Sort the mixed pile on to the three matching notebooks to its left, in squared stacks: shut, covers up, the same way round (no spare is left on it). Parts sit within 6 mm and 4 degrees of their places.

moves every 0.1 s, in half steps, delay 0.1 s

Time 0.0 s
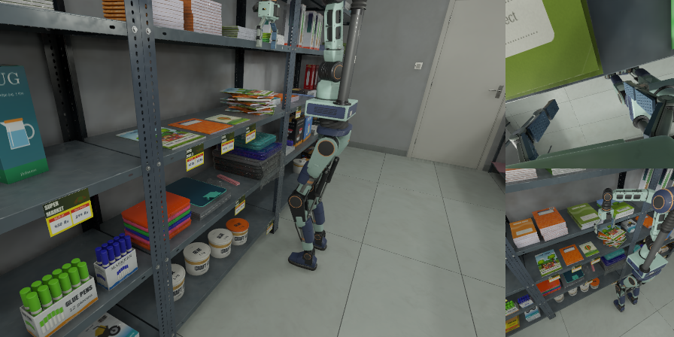C522 R517494596500600500550500587138e596427635

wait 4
Re496500509
hold
hold
Re496500507
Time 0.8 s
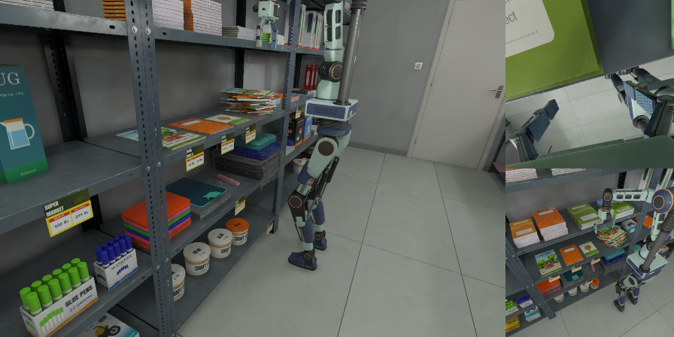C522 R517494596500600500550500587138e596427637

hold
hold
hold
hold
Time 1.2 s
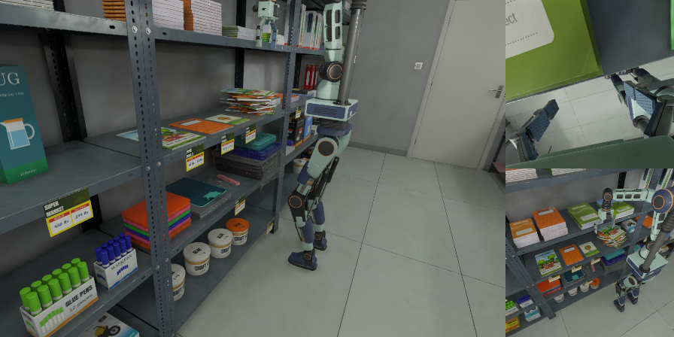C522 R517494596500600500550500587138e595427637

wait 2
B499501500
B497504500
B494508500
B491511500
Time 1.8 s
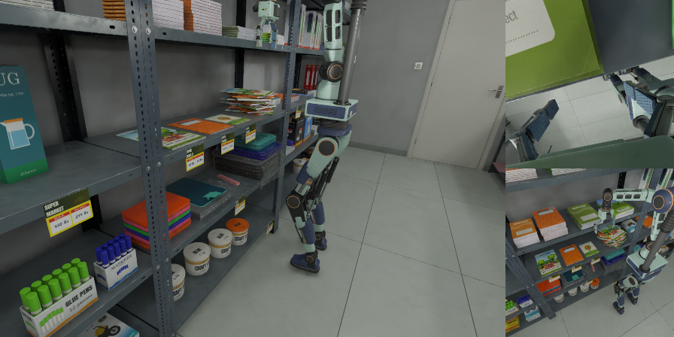C522 R517494595500600499550501587138e596427635

B488514500
B486517500
B484520500
B482522500
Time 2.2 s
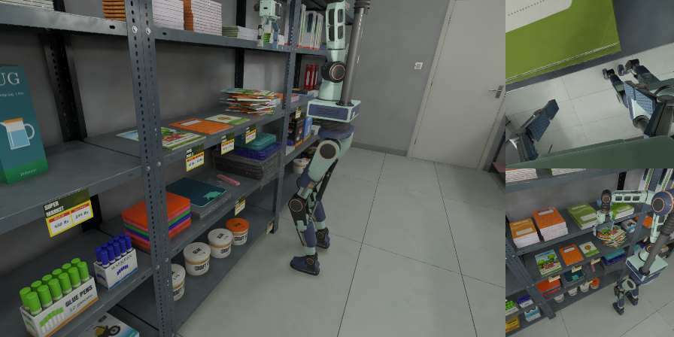C522 R519494585500600499550500587138e597427626

B479525499
B477527499
B476529500
B474532500
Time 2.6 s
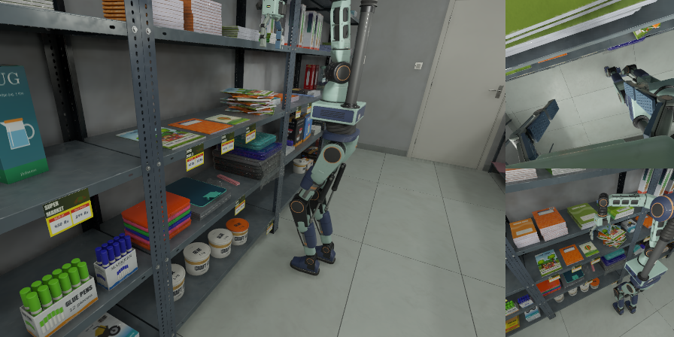C522 R521494572500600499550500587138e600427611

B472534500
B471535500
B470536500
B470537499
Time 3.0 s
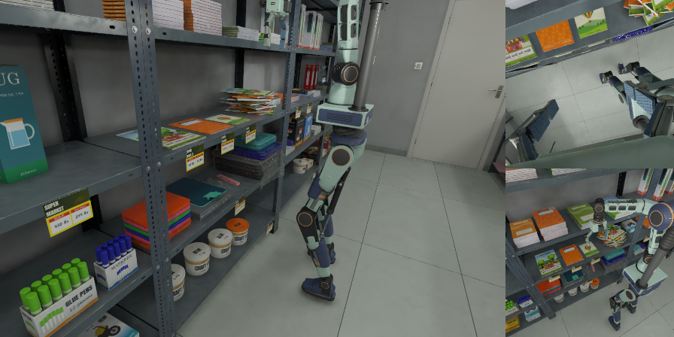C522 R525494550500600500550500587138e604427591

B469538499
B468538500
B468538500
B468539500
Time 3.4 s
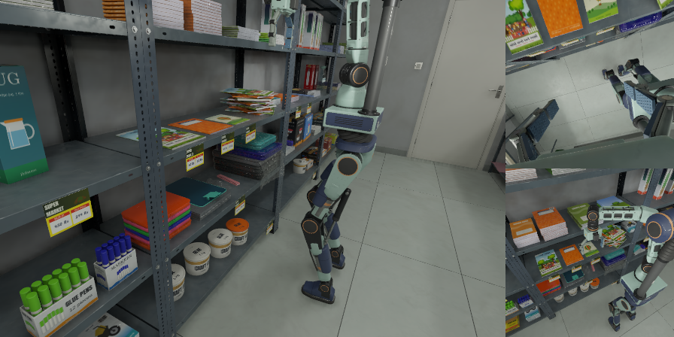C522 R528494532500600500550500587138e607427570

B468539500
B469538500
B470537499
B471536499
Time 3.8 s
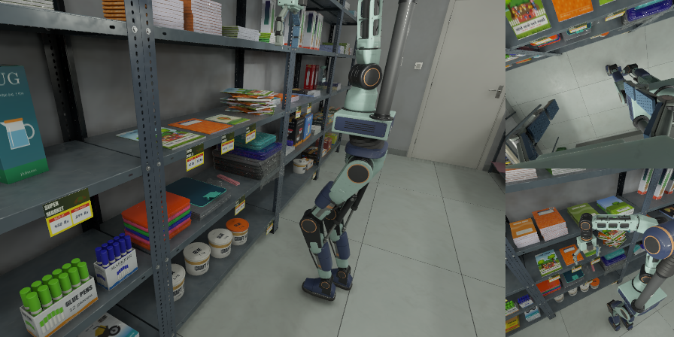C522 R532494510500600500550500587138e611427548

B472534500
B473532500
B475530500
B476529500
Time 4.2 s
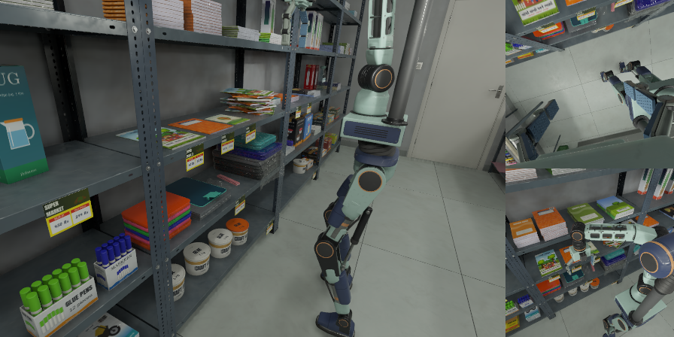C522 R536494491500600500550500587138e614427530

B478527500
B480524499
B482521500
B485519500
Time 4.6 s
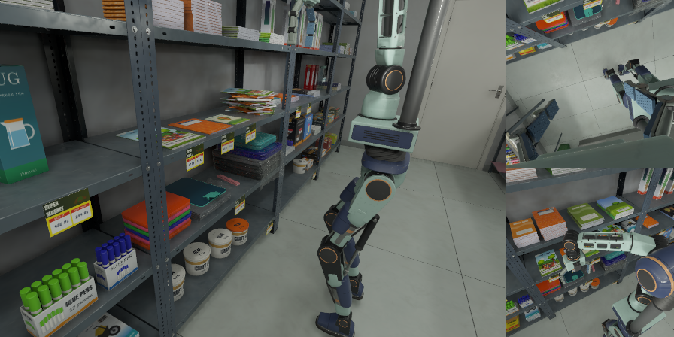C522 R538494476500600500550500587138e617427516

B487516500
B489513500
B492510500
B495506500
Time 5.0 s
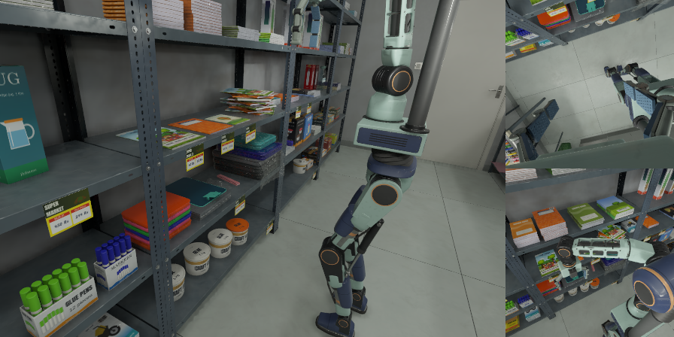C522 R540494467500600500550500587138e618427508

B498503500
hold
hold
hold
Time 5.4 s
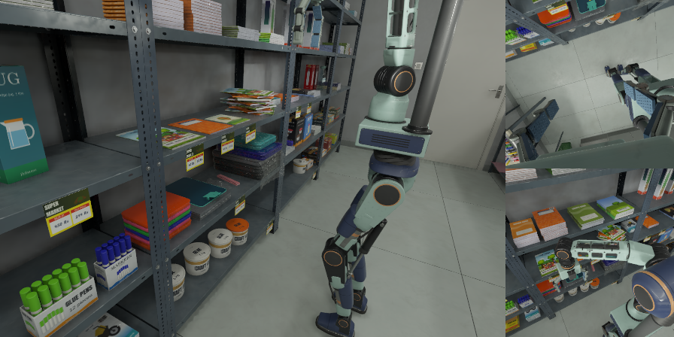C522 R540494466500600500550500587138e618427507

hold
hold
R496504499
R490510501498498503500
R480518501496496507500
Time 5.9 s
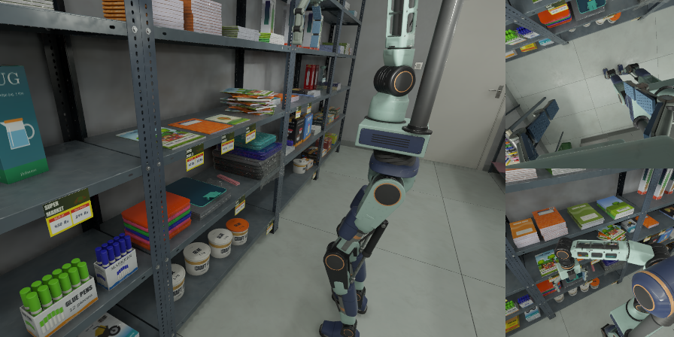C522 R538495466498600498549502587138e618427507

R469526503493494510500
R458536506492492512500
R450544507490490515500
R443548513489488519500
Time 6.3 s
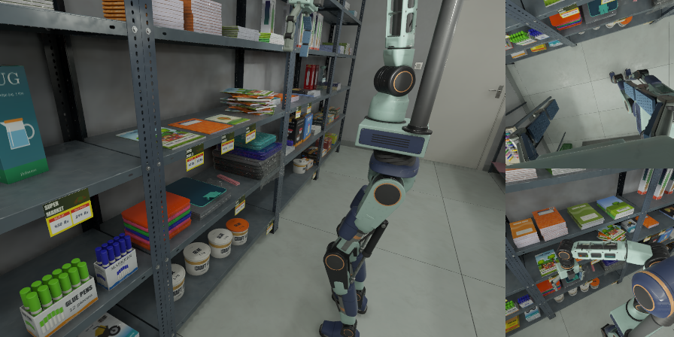C522 R530502468491599493544511589138e617427508

R439550519489488524500
R433552528491490528500
R431554535493490532500
R431552545497490534500
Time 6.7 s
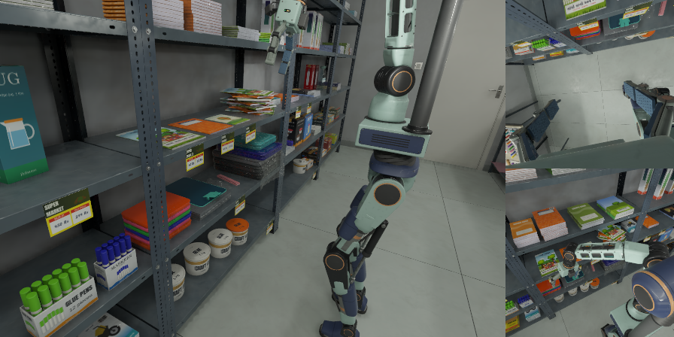C522 R515514473473595485533524592138e617427509

R432548558500492536500
R436544570503494538500
R444540580508496539500
R452534590512498539500
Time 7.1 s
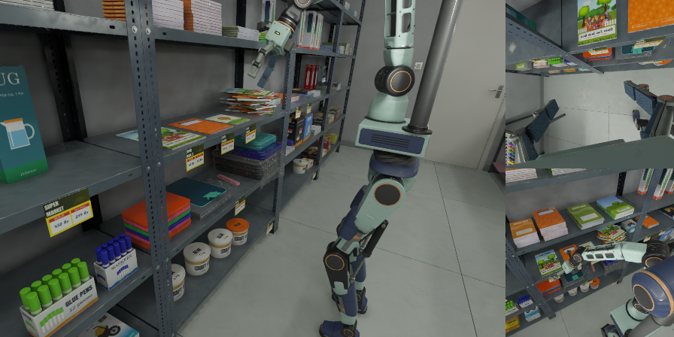C522 R500525491447583486519528594138e616427511

R462528597518500538500
R476522602520502535500
R487516602524504533500
R497510602526506529500
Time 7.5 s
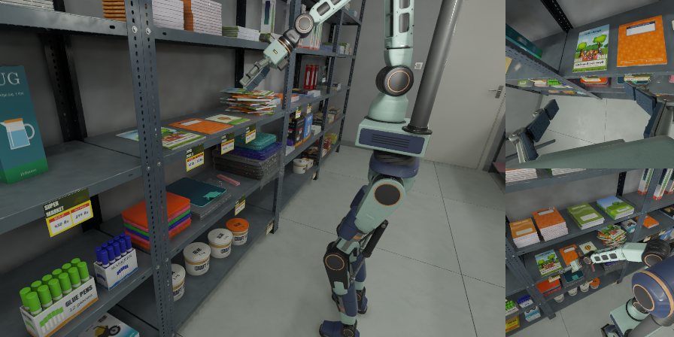C522 R496530510429570497515519597138e616427514

R505506597527508525500
R512502590526508519500
R518502582525508517500
R518500570522508514500
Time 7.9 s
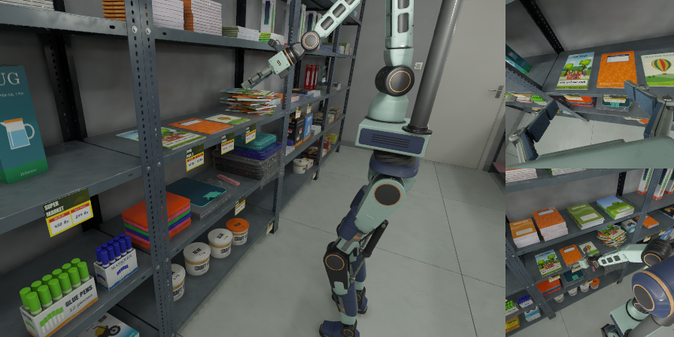C522 R498530529419557513518503598138e616427514

R517498554518506509500
R515498539513506506500
R511498524509504504500
R504500512
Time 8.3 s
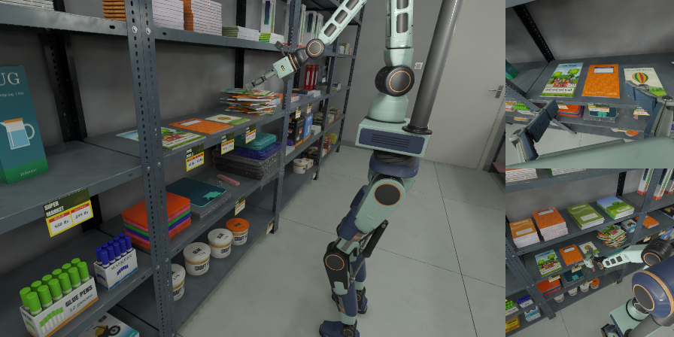C522 R501530538416550522521493597138e616427514

R499500504502502501500
hold
hold
hold
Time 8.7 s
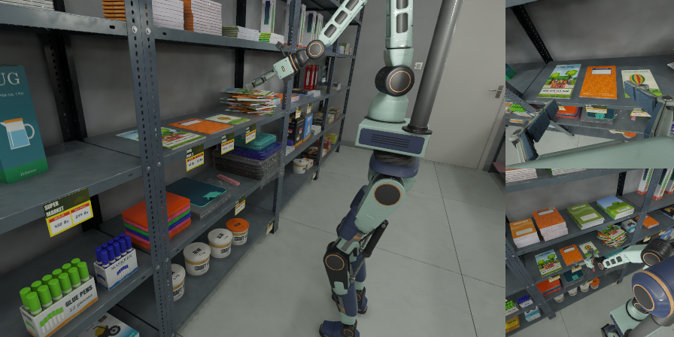C522 R501530539416550523522492597138e616427514

R511500534489510505460
R524498569479520513460
R529498582474522517460
R527498578474522517460
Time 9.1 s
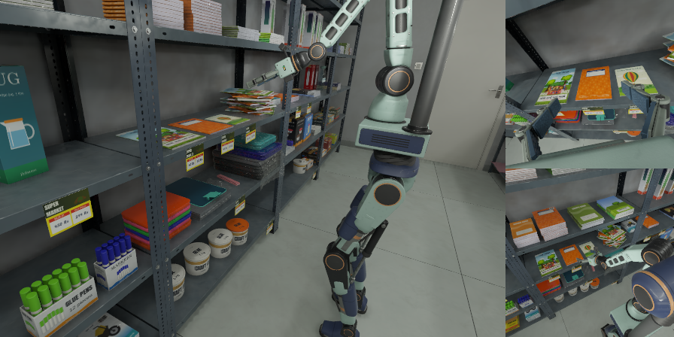C522 R505529550415546526533507594118e616427516

R528498581476522515460
R527498583476522515460
R526500580474522517460
R528500581474522517460e490504529
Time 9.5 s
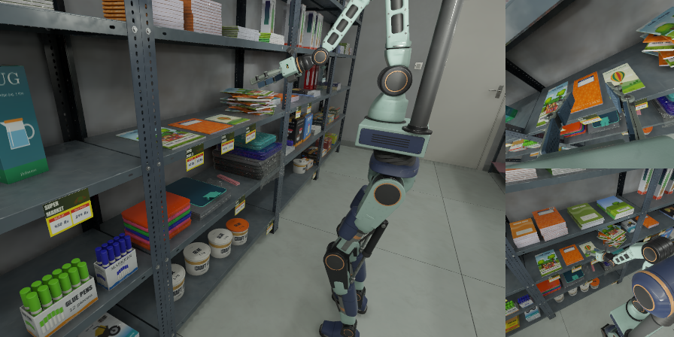C522 R511529568415542531545529584060e615428520

R528498581476522518460e493506532
R528496581475522519460e490508529
R526498580475520519469
R528498581476520518500
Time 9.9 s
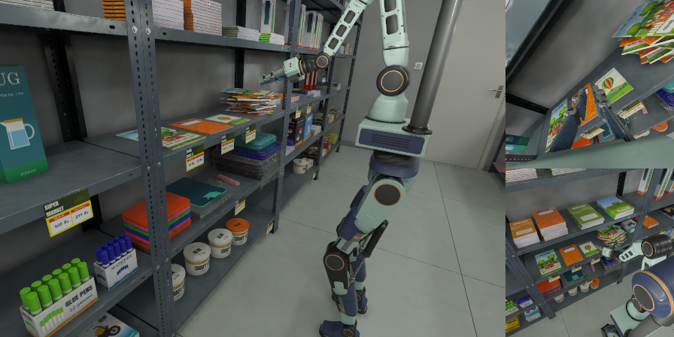C522 R518529588415536538552554566000e613429527

R528498581477520521500
R527496583477520521500
R527498583477518521500
R529496582476518522500
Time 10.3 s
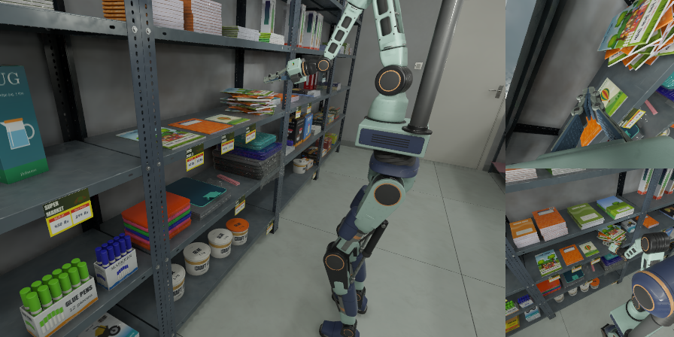C522 R523528604415531543551570550000e610431536

R531498583476518522500
R528498581476518522500
R528498581476516522500
R528496584477516523500
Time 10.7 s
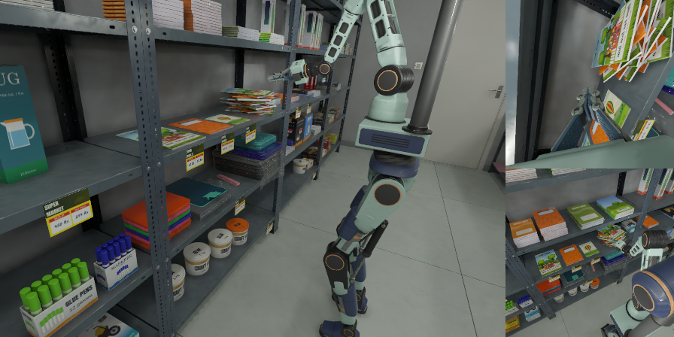C522 R531528624416524549541588526000e609435545

R528498584477516523500
R529498582477516523500
R529498582476516525500
R529496582478516526500
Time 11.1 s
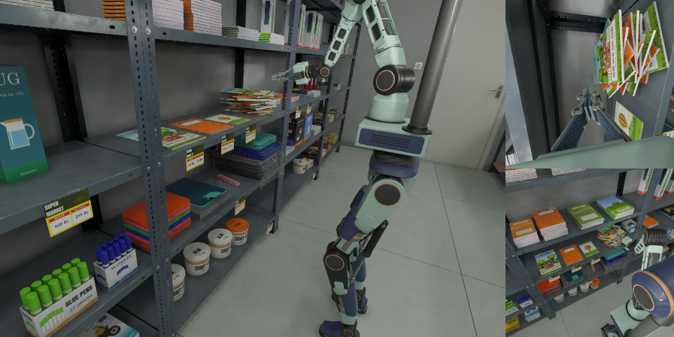C522 R536527640418519554528596508000e609440556

R530496585478516526500
R527496575480512523500
R517498547487508516500
hold
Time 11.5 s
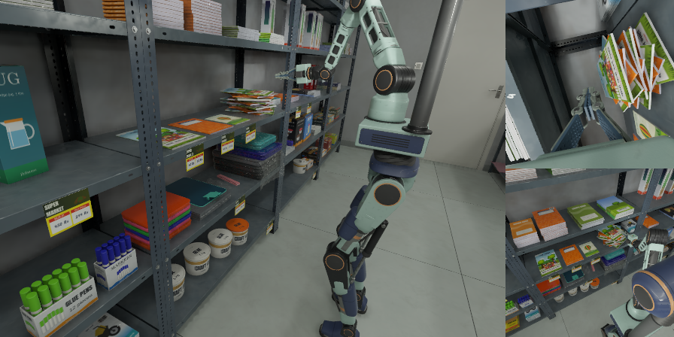C522 R541527655420514558512599491000e611445564

hold
hold
R464516517496502492500
R427532533490502486500e458520508
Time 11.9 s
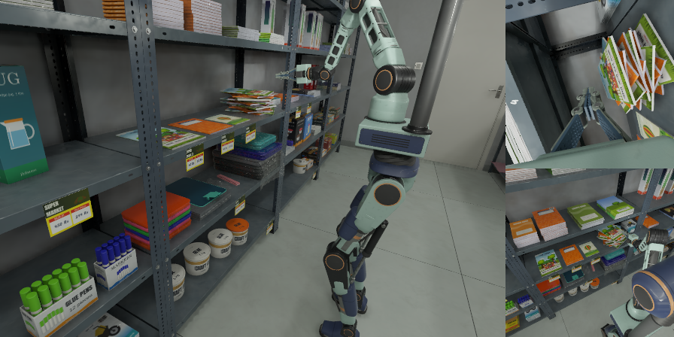C522 R539528657421516559513599490000e609446565

R410540538488502485500
R414540539489504483500
R418538539489504483500
R414538539488504485500
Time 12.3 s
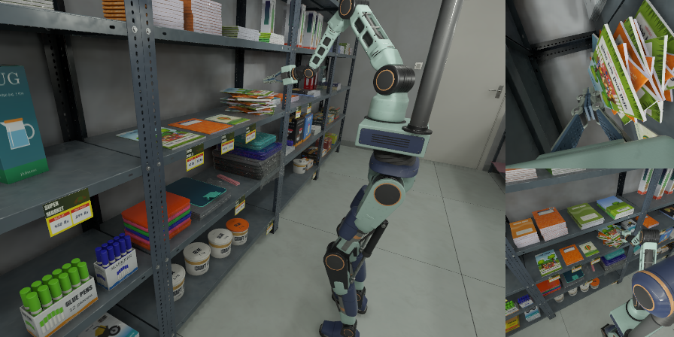C522 R520537665424530558524595482000e600453568

R417540538488504485500
R425540534488502485500
R447542525492502490500e468546522
R477544513
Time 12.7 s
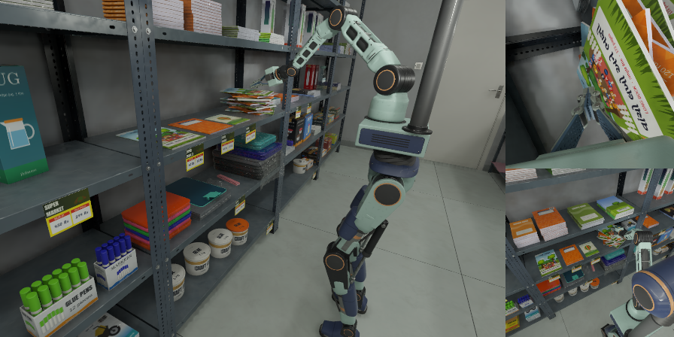C522 R504546673429542556533591474000e593463574

R505528496
R529510486
R542510477
R543510478
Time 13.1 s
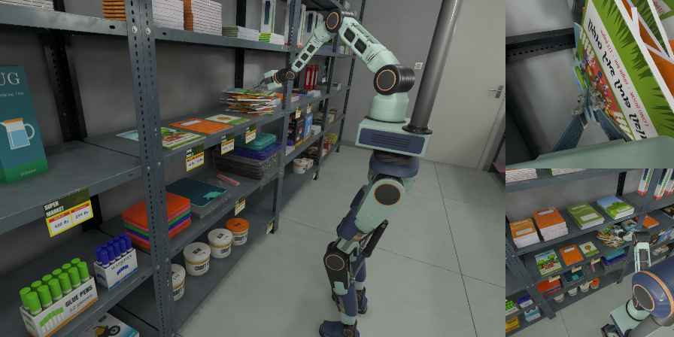C522 R509548669428541557532591475000e592462573

R543510478
R540510479
R526508486498500496500
hold
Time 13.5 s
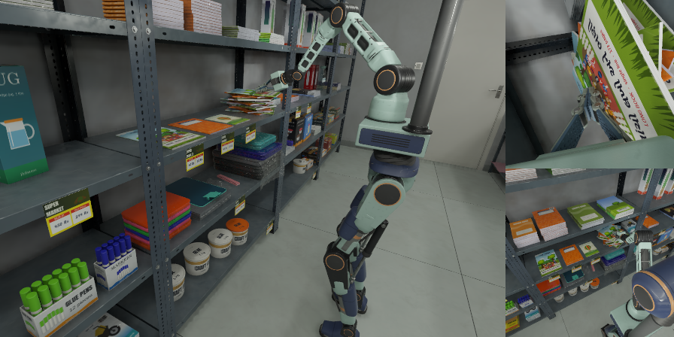C522 R515548666429541557532591475000e595458571

R503510499
hold
R503506499
R503494499
R508480498500498500524
R538478494506490506500e529486503
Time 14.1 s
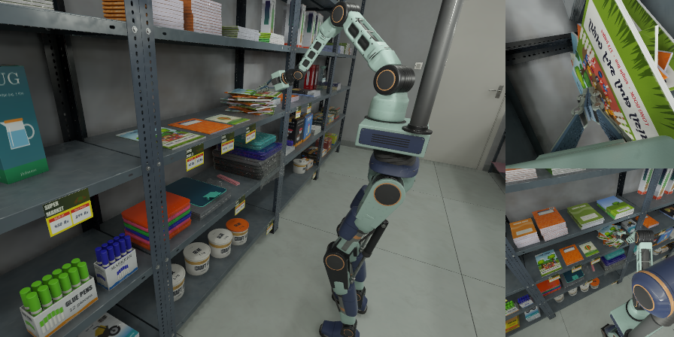C522 R515547666429542556533591474000e597456570

R571488487510478514500e547496519
R588496484511472517500
R589496482509472518500
R585496480510472521500
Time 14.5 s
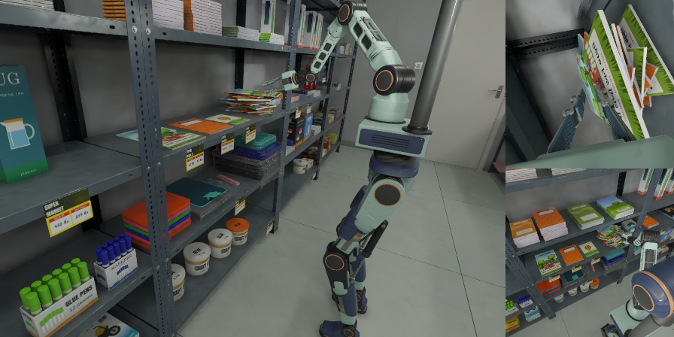C522 R531545663417531547527595485024e608457576

R585498480510470521500
R583502483508472520500
R578510484507474522500
R550536490508482524500
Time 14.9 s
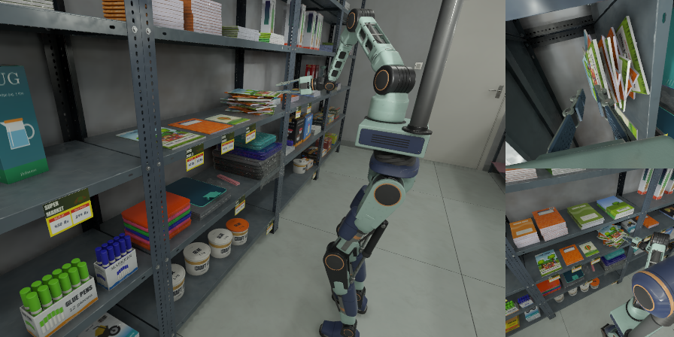C522 R549544659406515531514599495024e620465586

R518558498508490524500
R485542504503496517500
R468514508
R464500507
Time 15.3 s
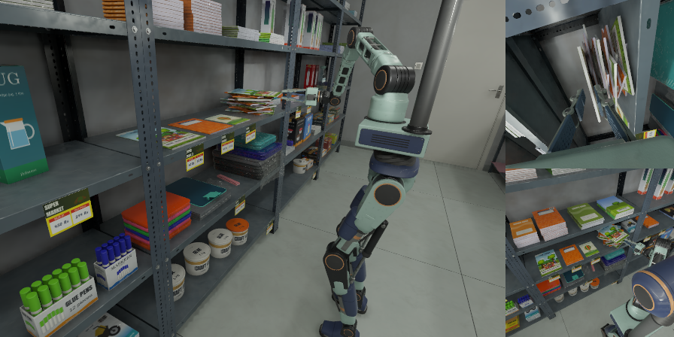C522 R551553659403500525500600499024e622478594

R463500509
R462500511
R464500510500502500476
R479502506
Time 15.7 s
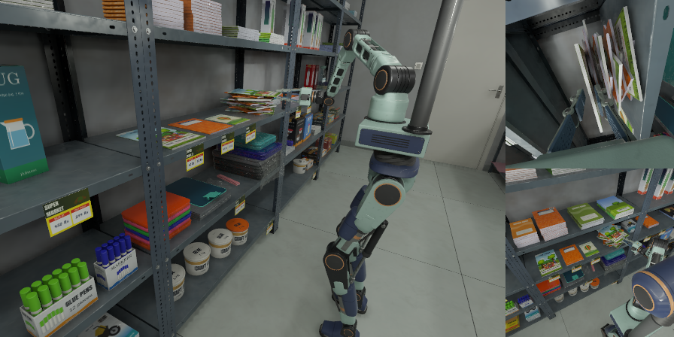C522 R542553661403500525500600499024e618480594

hold
R499498502
R500492500
R500474500502500501500
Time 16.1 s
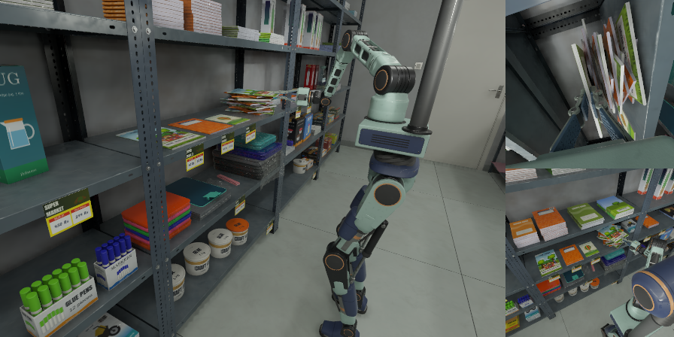C522 R541553662403500525500600499007e618480594

R501460498502500504500
R501468498
hold
hold
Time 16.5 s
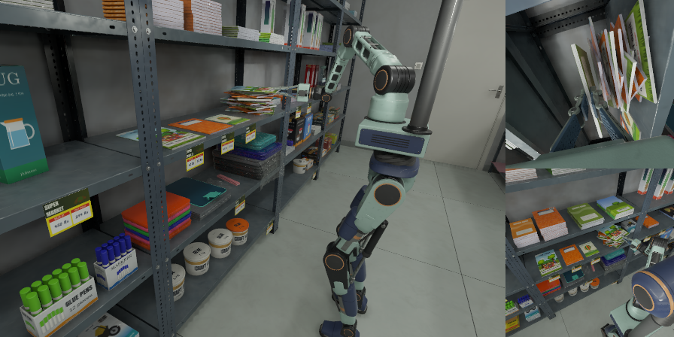C522 R541547661403500525500600500007e618476592

R500498500501500506500
R500496500
R496496492
R479492460501500498500
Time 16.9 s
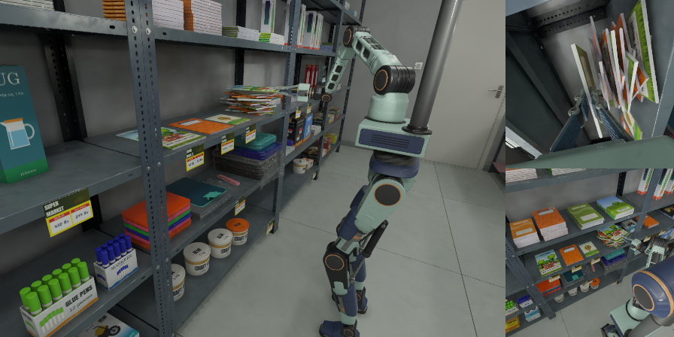C522 R541547661403499526499600500007e618476592

R461486421499502494500
R452482403497502493500
R451484400497500493500e469436448
R455484402497500493500
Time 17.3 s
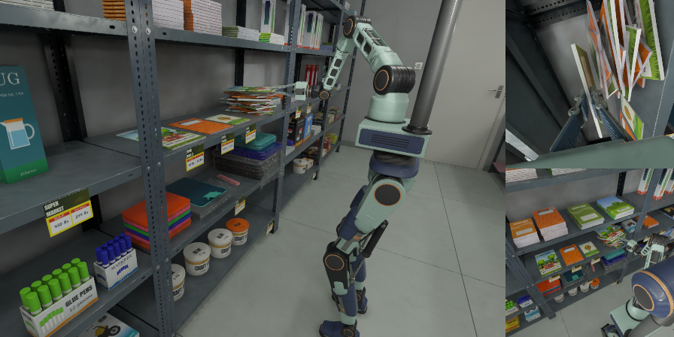C522 R533544645404505529505600498007e612462582

R455484402497500493500
R455484402497500493500
R453484404497500493500
R453484404499500494500
